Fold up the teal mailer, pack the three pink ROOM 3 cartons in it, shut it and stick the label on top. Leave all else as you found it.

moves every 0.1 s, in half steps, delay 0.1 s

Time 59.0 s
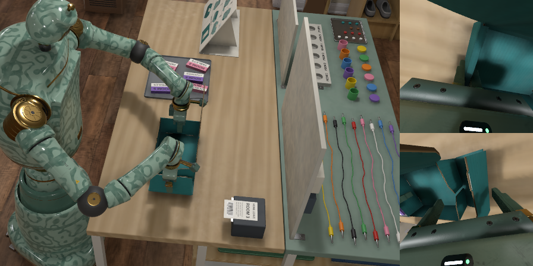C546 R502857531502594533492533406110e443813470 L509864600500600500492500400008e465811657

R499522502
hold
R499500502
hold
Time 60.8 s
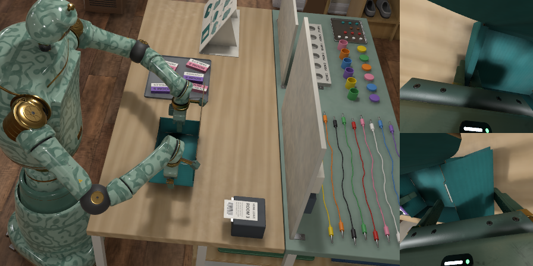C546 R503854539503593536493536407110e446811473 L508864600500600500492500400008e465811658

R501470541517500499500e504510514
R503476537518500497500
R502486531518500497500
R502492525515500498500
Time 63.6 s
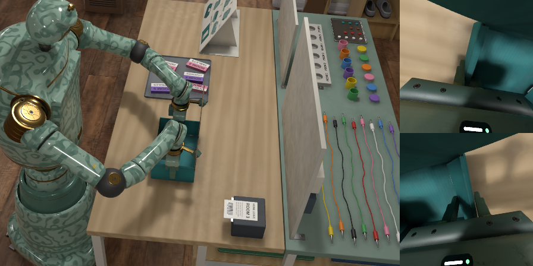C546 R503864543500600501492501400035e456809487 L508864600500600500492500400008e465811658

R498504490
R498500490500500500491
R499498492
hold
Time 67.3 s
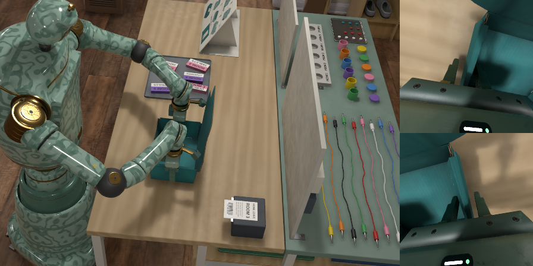C546 R503863540500600496492496400036e457807486 L508863600500600504492504400035e466810657

R498438499e512470495 L499438502
R498424499 L499424502
R499428502 L499428502502500501500
R500456500 L500454500
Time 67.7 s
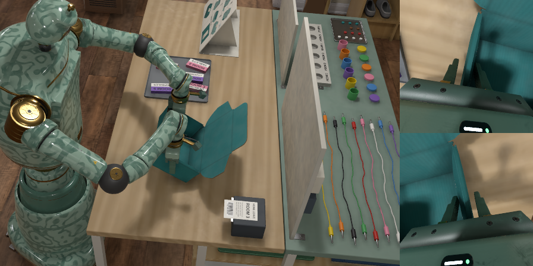C546 R503848540499600495492495400036e460799485 L508848600501600505492505400035e470801658

R500484500497500500464 L500484500502500501465
R499500502490500499500 L498500496508500499500
R500502503483500501500 L500502494518500497500
R498504511483500501500 L496506489
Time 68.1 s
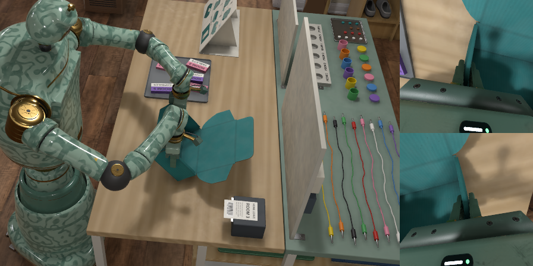C546 R504847539500600493492493401013e461797485 L509847600501600507492507401012e471799658

R497508516 L495508488516500500500
R496514517 L493514486
R495522515 L492522485
R497528516 L493528486
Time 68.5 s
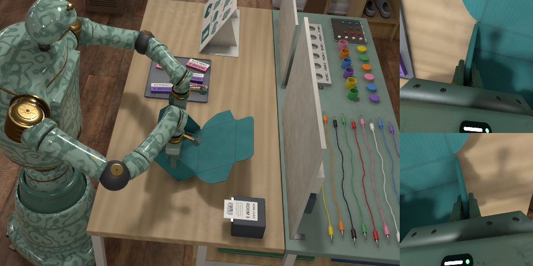C546 R503847540501600493492494401012e460798485 L509847600502600506492507401011e470800658

R498536514 L495536485e507512464
R498542514 L496540486
R508504499499500502500 L508506499500500500500
R508504499500500503500 L508504499500500503500
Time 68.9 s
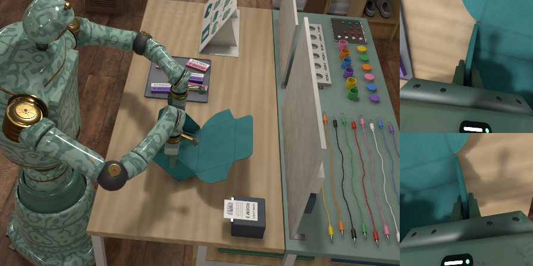C546 R503847540503600497492498400009e459799484 L508847600503600502492502400009e469802659

hold
hold
hold
R497506497487500491500 L497506503511500488500
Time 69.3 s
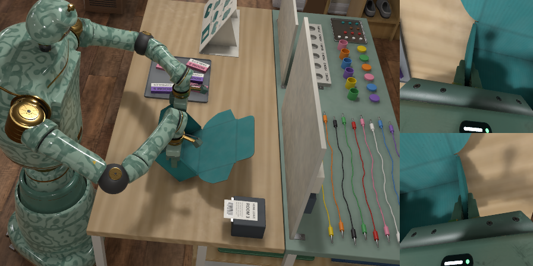C546 R504847540502600499492499400008e459799483 L510847600503600501492501400008e469802659

R494510498486500480500 L495508503510500479500
R491514498485500471500 L493514505509500471500
R493518496485500468500 L492516503509500465500
R494522495485500466500 L495522503509500463500
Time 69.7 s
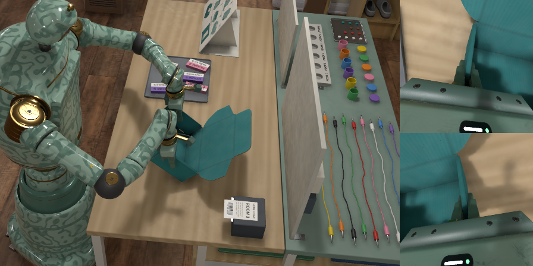C546 R503849540522598497492499400008e455803479 L508849600522597500492502400008e465806664

R495528493485500466500 L497526503509500463500
R494530495484500467500 L496528505509500465500
R497534495485500468500 L498532506508500467500
R499536492487500470500 L500534506509498468500
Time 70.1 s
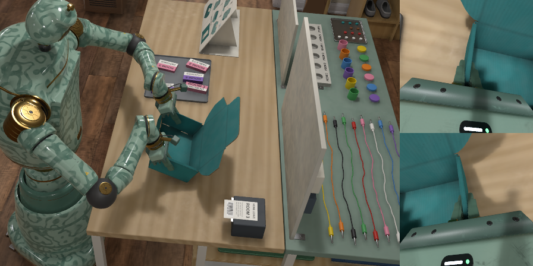C546 R502853540550587495492499400008e449809475 L507853600550587497491502400008e458813669

R499540492487500473500 L500536506508498470500
R499540492487502478500 L502536507508498475500
R502540491488502484500 L503536508509498481500
R505540491488502489500 L506536508509498489500
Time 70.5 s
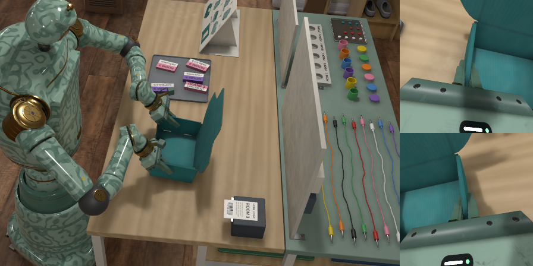C546 R502857540570571494493499400008e444815473 L507857599570571495491502400008e452818672

R504538490489502498500 L508534507511498496500
L506528508510498504500
R505528491
hold
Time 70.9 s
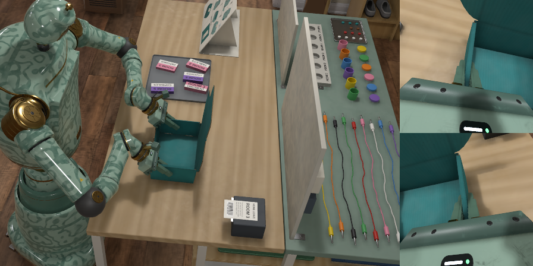C546 R502859540575566493493498400009e443817473 L507859599575566495491503400008e451819672

hold
R499514492492504512500 L502512507
R497506492492504512528 L498506509509496511528
R495504493
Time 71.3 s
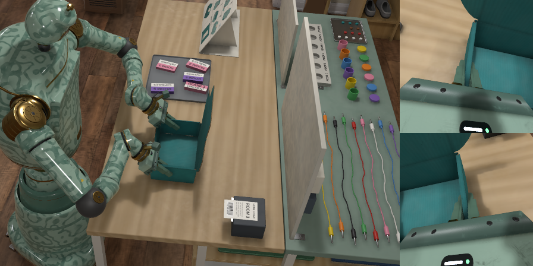C546 R502859540574567493492498400014e443817473 L507859599574567495491503400009e451819672

hold
L497500503
hold
hold
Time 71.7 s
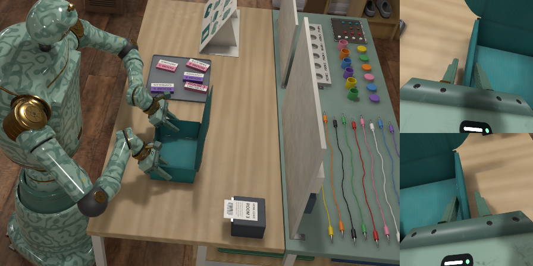C546 R502860539571569490491495401037e443817474 L507860600572569498492506400036e451820672

hold
R496486502498502511500 L496484502505498512500
R492472503497504524500 L493470502507496525500
R493462505498504533500 L493460499509496532500e531478477
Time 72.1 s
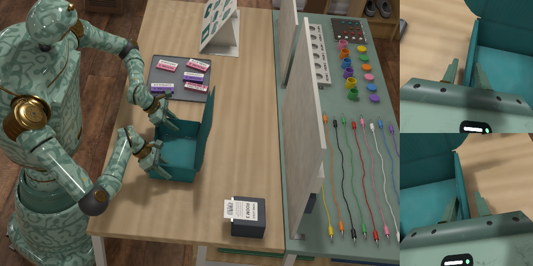C546 R501857539565575488490493401037e445816476 L506857601566575501493508401036e453819670

R495460503498504536500 L493460499510496535500e536472473
R499460502497504537500 L497460500508496536500
R500464503497504537500 L501464498508494536500
R503468503497504537500 L504468495508494536500
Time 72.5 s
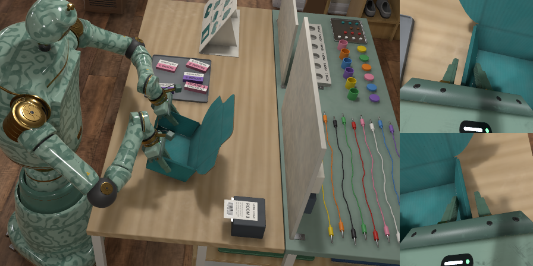C546 R500849540545588486490489401037e450812479 L505850600547588507493511401036e459814666

R504474501497506537500 L504474495508496536500
R505480504498506538500 L504482495510496538500
R506488505498504538500 L504488495510496538500
R507498504498504538500 L507496495510496538500
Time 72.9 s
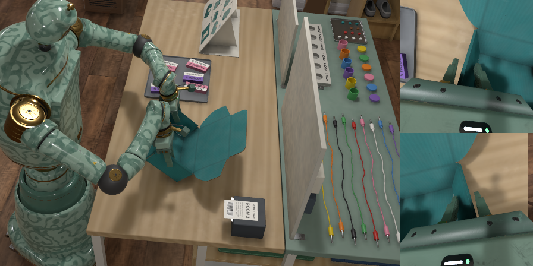C546 R502844541515597482491484402037e460800487 L507844599518597515493516402036e469803657

R507502501498504536500 L505502497508496533500
R504502501499504523500 L504504498506498521500
L500502500502500507500
hold
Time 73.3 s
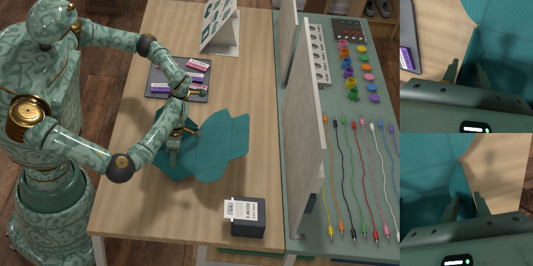C546 R503845541498598481492481402037e463797492 L508845599501598519492519402036e473798651

hold
hold
hold
R498500499
R497502497
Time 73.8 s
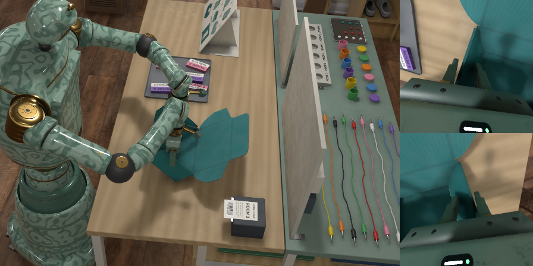C546 R503845541498598481492481402037e463797492 L508845599501598519492519402036e473798651

hold
R498500499
hold
hold
R493502499504498498491 L493502502494500500492
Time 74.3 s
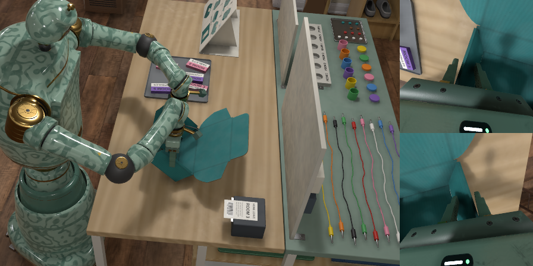C546 R503845541498598481492481402037e463797492 L508845599501598519492519402036e473799651

R487506499510498498485 L488506505489498501485
R480508499513498498500 L481508507487498499500
R472510499514500499481 L473514506489500501490e479528527
R467518498514500499500 L467520508489502501500e475534529
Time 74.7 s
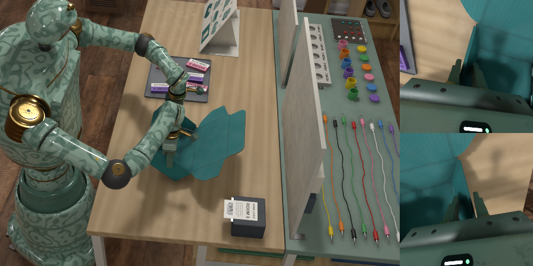C546 R500846541500599489492489401023e461799488 L505846599502600510493510401021e470801656

R462526498513500501500e470540474 L460528510490502502500
R460534497510500501500 L460536510492500503491
R467538495506498500500 L467540511495500503500
R480530493 L477530509500502503504
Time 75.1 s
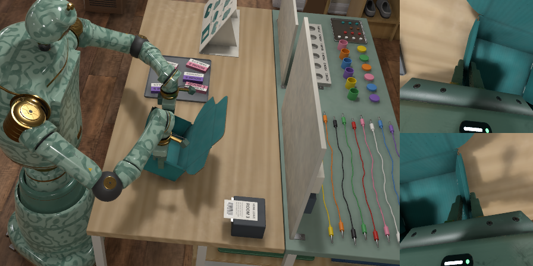C546 R491852542500600500492500400019e453809481 L496852600501600498493498400013e463810663

L493514508
R500502494
L500500506504500501500
hold
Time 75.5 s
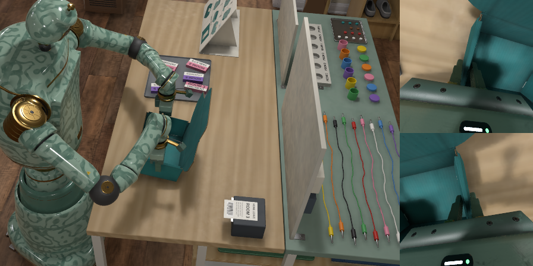C546 R490854541500600500493500400018e452810480 L495854600500600499492499400019e462811664

hold
R500498500500500500500 L500498500500500500500
hold
R498500499 L499500502
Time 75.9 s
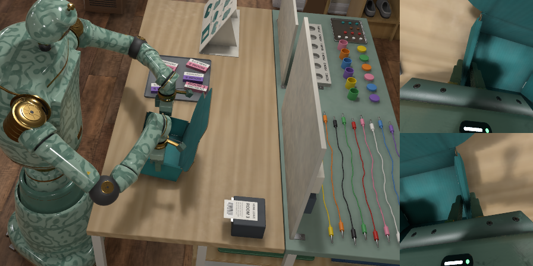C546 R490853542500600501492501400018e452810480 L495853600500600499493499400018e462811664

L499500502
hold
R498502499 L497504503
R491516495497500500500 L490518505503502500500
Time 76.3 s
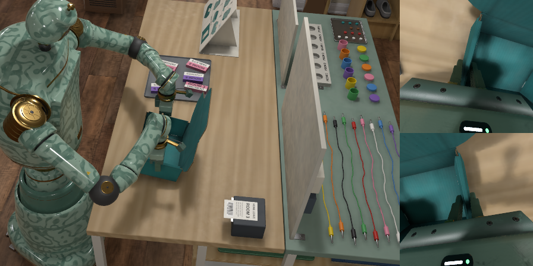C546 R490854542500600501493501400018e452810480 L495854600500600499493499400018e462811664

R484532494 L485534508
R487542494497500500500 L486544507503500500500
R493540496 L492542506
R495528496 L496530505503500500500
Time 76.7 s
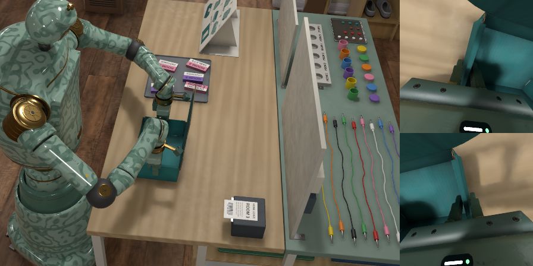C546 R487861541500600500492500400018e449814480 L492861601500600499492499400018e459816664

L500514506
hold
R500504497
hold
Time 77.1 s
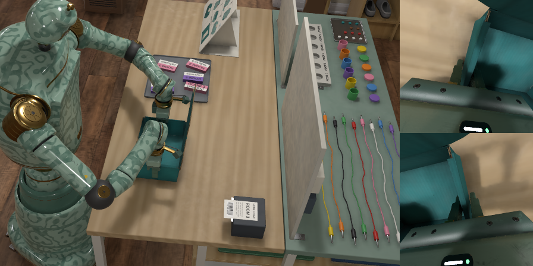C546 R487862541500600500492500400018e448815480 L492862601500600500492500400018e458816664

hold
hold
hold
R502498494494500500500 L502500507506500500500
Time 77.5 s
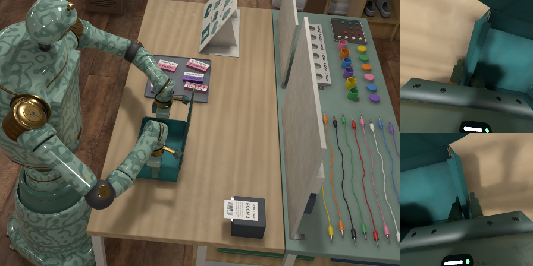C546 R487863541500600500492500400018e448815480 L492863601500600500492500400018e458816664

R506496490490500499500 L508496509508500499500
R519494487489500501500 L521496510511500499500
R533496486489500501500 L534498506511500499500
R548498484492500501500 L550498506510500498500
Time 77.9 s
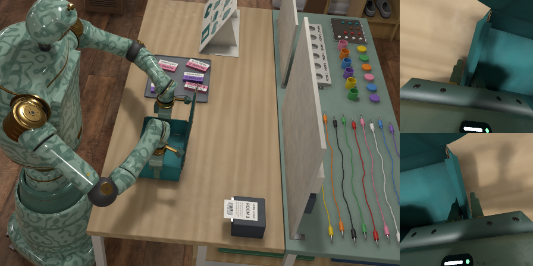C546 R490862540500600495492495400019e450814481 L495862602500600505491505400019e460815663

R557500483492500501500e518496529 L559498506508498499500e516496466
R553500485 L554500508507498498500
R541502483 L543502508
R524506484 L526506510
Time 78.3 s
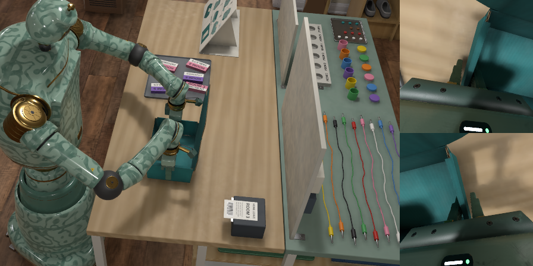C546 R501862539499600493492492401019e454812488 L506862601500600507492507401020e464814655

R509512487 L514514512
R502516489 L505518512
R501520487 L504522514
R502520486
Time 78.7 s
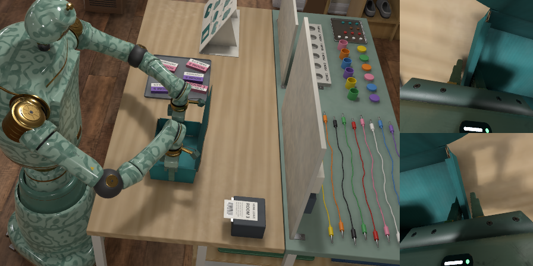C546 R502864539500600493492493401019e454813489 L508864601501600507492507401020e463815654

hold
hold
hold
R502508489493500486500 L502510513503500487500
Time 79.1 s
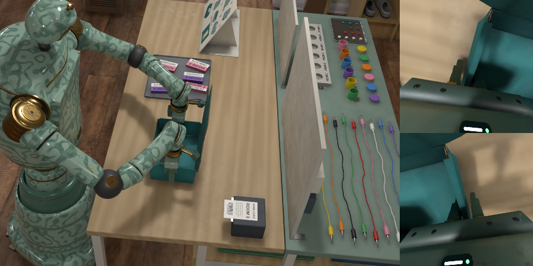C546 R502864539499600493492493401019e454813489 L508864601501600507492507401019e463815654

R502506489491500474500 L504508511504500474500
R501506490491500468500 L502508510503498466500
R499506492492500467500 L502508510503498466500
R499508492492500467500 L501508511502498467500
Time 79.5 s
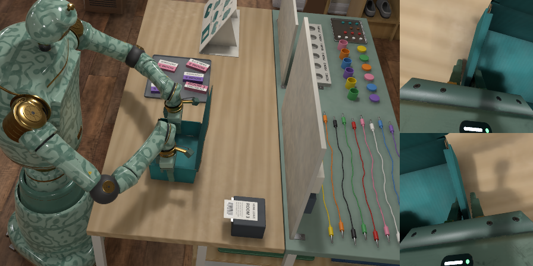C546 R503864539521597491491493401019e450817485 L508865601523597506494507400019e459819659

R498510490494500468500 L499508510501500469500
R501512490494500473500 L499510510502500473500
R501516490493500481500 L502514510503498479500
R501518490494502489500 L502518510
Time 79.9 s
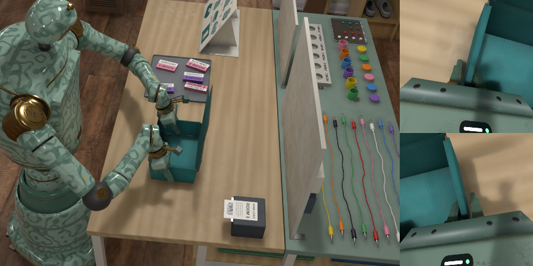C546 R503866539540591490489494401019e445820482 L508866601542591504495507400019e454822663

R499520489 L502520510
R501524490 L501524508
R501526490 L502526510
R501526490
